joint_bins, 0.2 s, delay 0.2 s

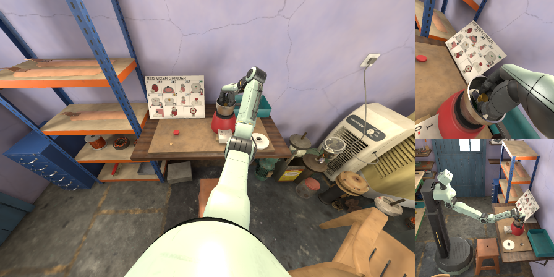R joints 18 64 60 34 -93 -42, 846 -112 200, 11 8 -99, 81 56 13, 17, tips 19 38 149, 31 74 150, 8 74 150, -14 49 78. Torso joints 464. Base. Head 0 46. Camera 111 0 665, 69 0 -72, 0 -100 0

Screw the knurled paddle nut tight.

115 116 154 80 130 184 3 128 128 128 128 128 128 128 128 128 128 128 126 128 128 128 128 128 128
